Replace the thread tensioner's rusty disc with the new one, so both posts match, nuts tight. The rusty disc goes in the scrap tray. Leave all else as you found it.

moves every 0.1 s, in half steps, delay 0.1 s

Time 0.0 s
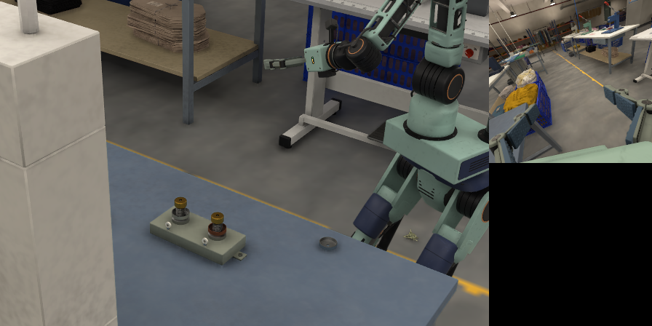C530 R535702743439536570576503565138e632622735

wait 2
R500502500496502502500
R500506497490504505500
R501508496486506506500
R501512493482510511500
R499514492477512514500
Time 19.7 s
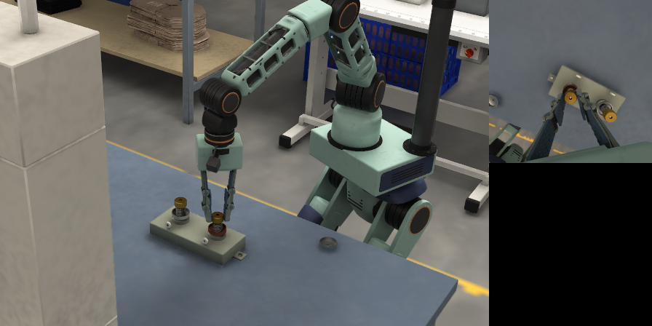C530 R494742616501600500403501475028e554641672

R500498500500388503500
R500498500500388503500
R500498500499388501500
R500498500499388501500
R500498500499386501500
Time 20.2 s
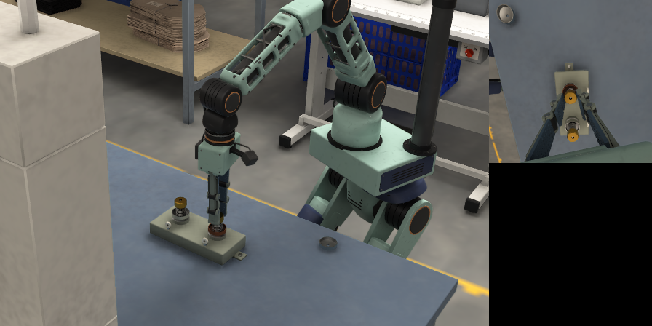C530 R494742616500600500473500404028e549640677

R500498500499386501500
R500498500501386501500
R500498500501390501500
R500498500501390501500
R500498500501388501500
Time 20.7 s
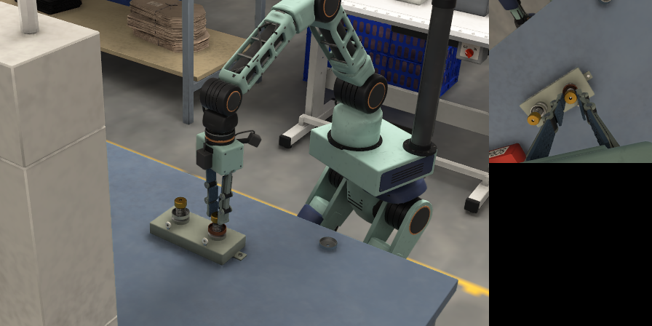C530 R494742617500600500570500429028e544640681

R499498499500388503500
R499498499500388503500
R499498499500390503500
R500498500500386503500
R500498500500388503500
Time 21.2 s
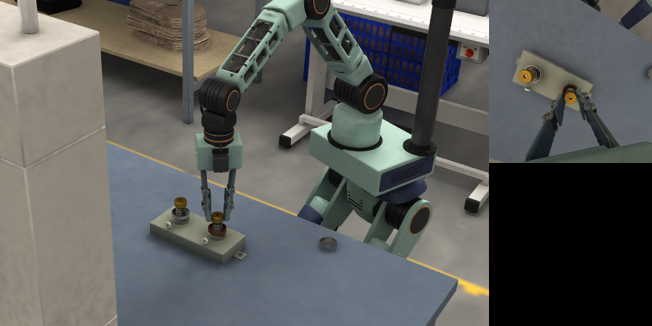C530 R494742617501600500597499525028e539641685

R500498500499390504500
R500498500499388504500
R500500500500388503500
R500500500499388501500
R500500500499390501500
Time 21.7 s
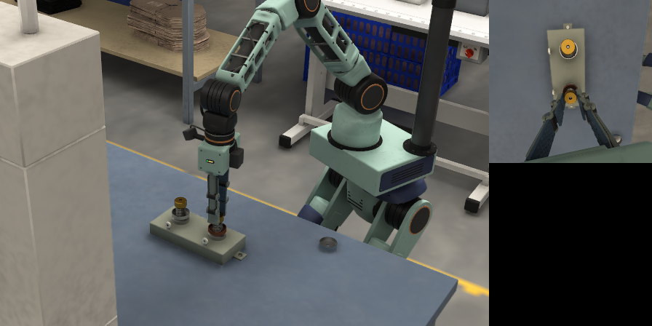C530 R494742616500600501527499596028e534642689

R500500500499388501500
R500500500500388500500
R500500500500392500500e470516519
R500500500500404500500
R500500500501418501500
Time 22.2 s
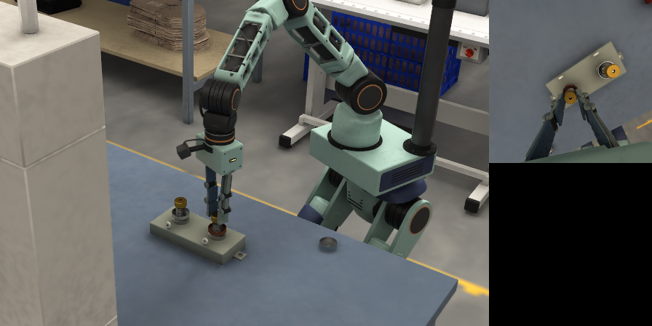C530 R494742616500600500431500573028e527645694

R500500500501430501500e470522519
R500500500501458501500
hold
hold
hold
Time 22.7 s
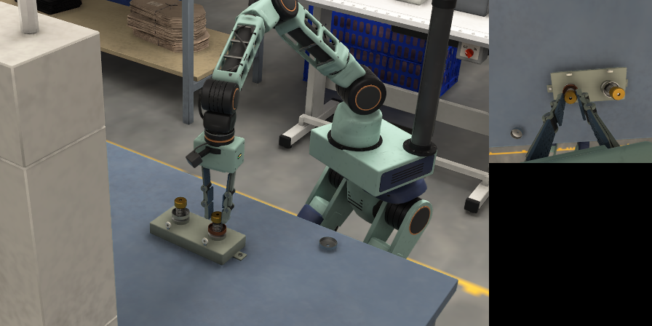C530 R494742616501600500408501539028e521649697

R500500500499500501510
R500500500499500501509
R500500500501500501500
hold
R500500500500524500500
R500500500499568499500
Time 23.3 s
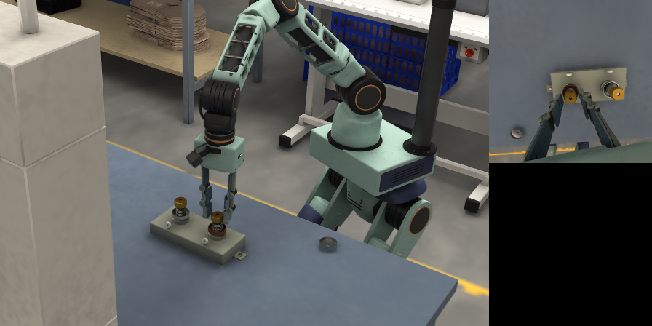C530 R494742616500600500408500539037e522649697

R500500500499600499500
R501500499500610500500
R500498500500614500500
R500498500499614499500e521488489
R500500500499612499500
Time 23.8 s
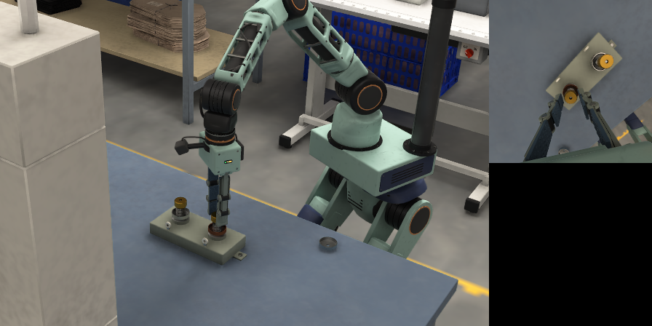C530 R494742616500600500468500595037e528645693

R500502500499614499500
R500500500500612500500
R500500500500612500500
R500498500499610499500
R500500500499610499500
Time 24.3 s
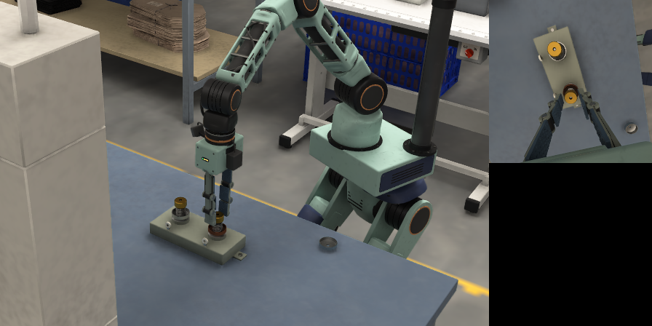C530 R494742616500600500567500574037e534642689

R500500500499614499500
R500500500499612499500
R500500500499610499500
R500500500499610499500
R500500500500610500500
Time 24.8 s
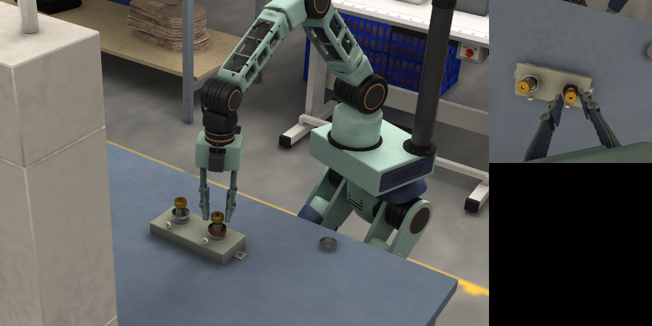C530 R494742616500600499598500479037e540640685

R500500500501612499500
R500500500499612499500
R500500500499614499500
R501498501499610499500
R500500500499610499500
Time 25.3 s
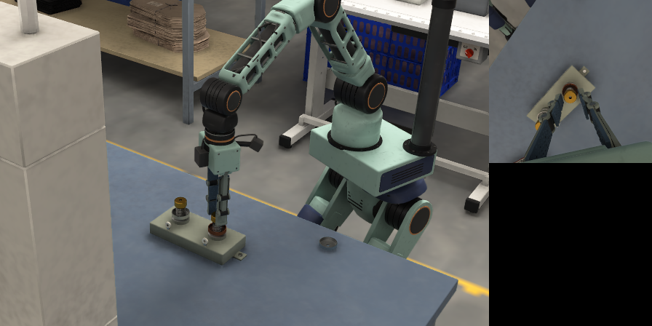C530 R494742616500600500531500405037e545640681

R500500500499614499500
R500500500500614500500
R500502500500612500500
R500502500499612499500
R500500500499612499500
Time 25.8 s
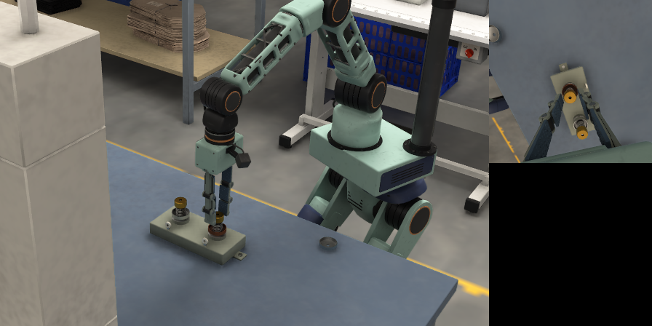C530 R494742616500600500434500425037e550640676

R501500501499614499500
R501500499499612499500
R500500500499612499500
R500500500500602500500
R500500500500586500500
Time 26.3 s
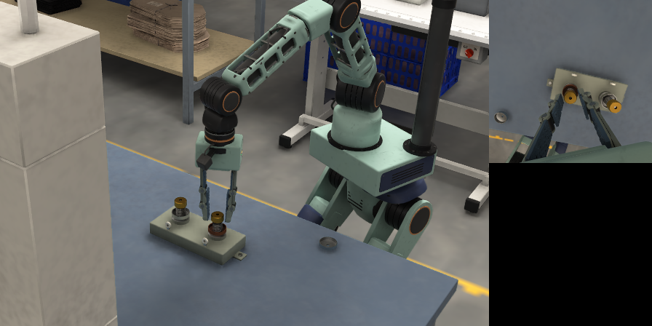C530 R494742616500600499402500520037e555641672

R500500500500574500500
R500500500501560499500e516506482
R500500500500532500500
hold
hold
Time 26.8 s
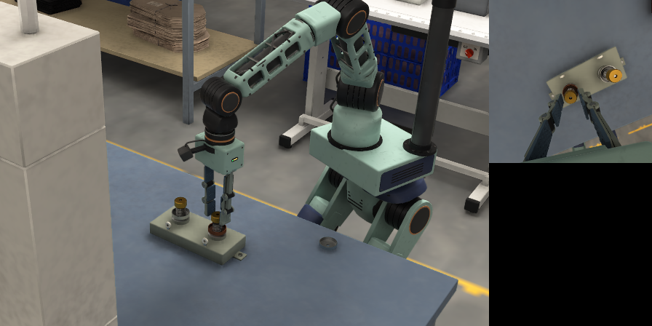C530 R494742616500600500431500572037e558642668

R500500500500500500480
hold
hold
hold
hold
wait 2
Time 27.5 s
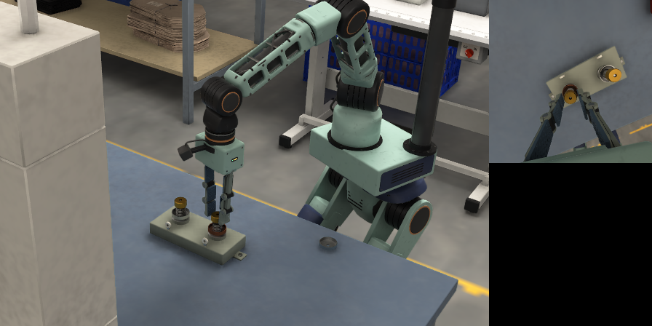C530 R494742616500600500431500573030e558642668

hold
hold
hold
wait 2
R500500500500454500500
R500500500500406500500
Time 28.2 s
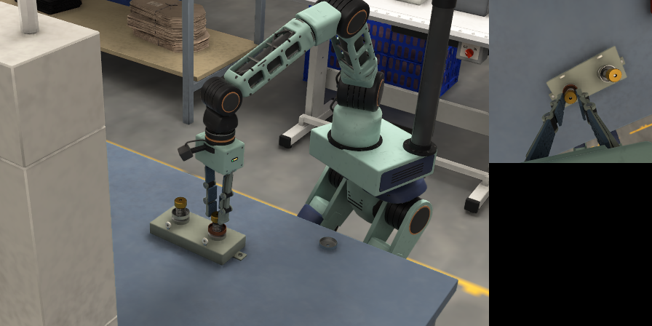C530 R494742616500600500431500573028e558642668

R500500500501390501500
R500500500501388501500
R500498500501388501500
R500498500501388501500
R500498500501390501500
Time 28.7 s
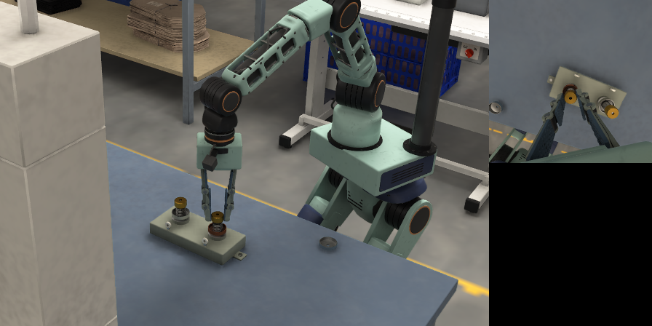C530 R494742616500600500401500484028e554640673

R500498500500390503500
R500498500500388503500
R500498500500388503500
R500498500499390501500
R500498500499388501500
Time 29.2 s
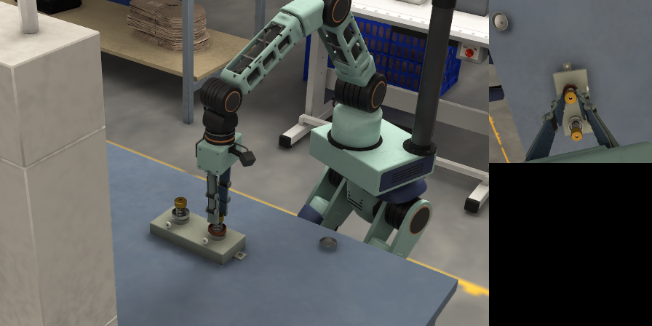C530 R494742616500600500464500407028e549640677

R500498500500388503500
R500498500501386501500
R500496500500390500500
R500496500501388501500
R500496500501390501500
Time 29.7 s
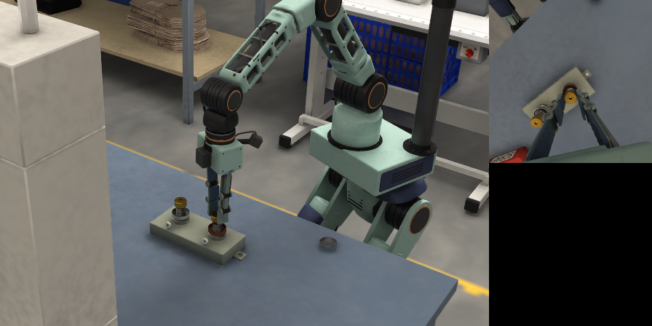C530 R494742617500600500563500422028e544639682

R500496500501388501500
R500496500501388501500
R500496500500386503500
R500496500500388503500
R500496500500388503500
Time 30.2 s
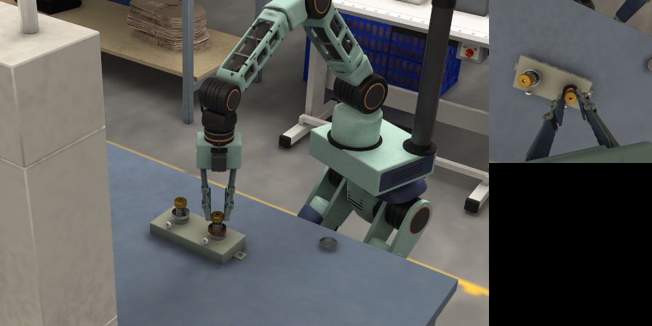C530 R494742617501600500599499515028e539640686

R500496500500388503500
R501496499499390504500
R501496499499390504500
R501496499499386501500
R500496500499388501500
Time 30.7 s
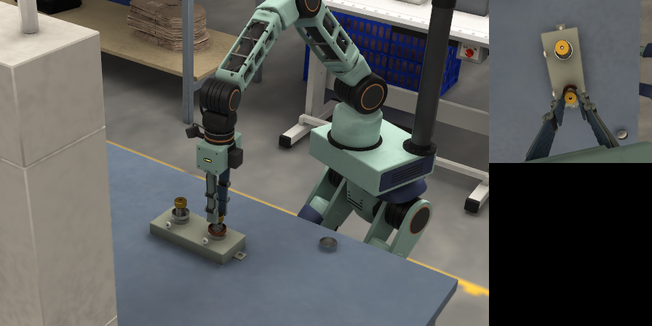C530 R494742616500600501537499593028e534642689

R500496500499388501500
R501496499500388500500
R501496499500392500500
R501496499499408501500
R500496500500422500500
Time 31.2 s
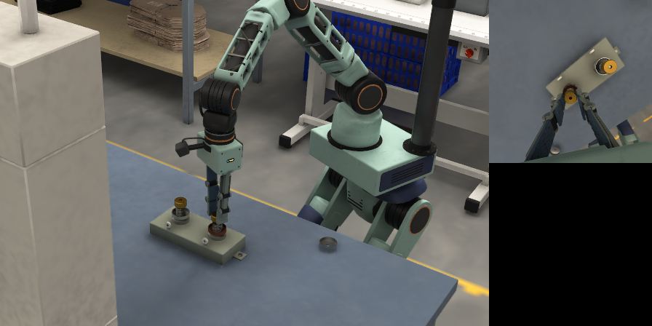C530 R494742616500600500439500579028e527645693

R501496499501434501500e473520516
R500496500501452501500e469524520
R500496500499478501500
hold
hold
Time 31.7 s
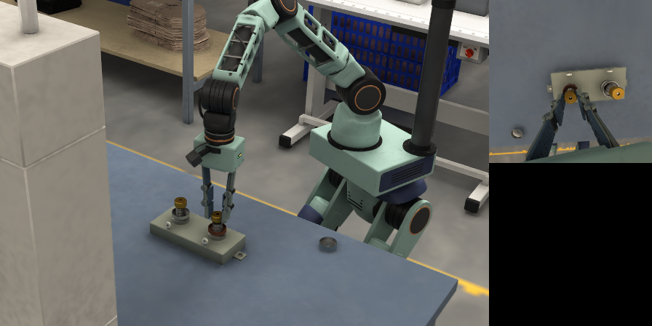C530 R494742616500600500408500538028e521649697

R500496500500500500510
R500496500500500500509
hold
hold
R500502500500512500500
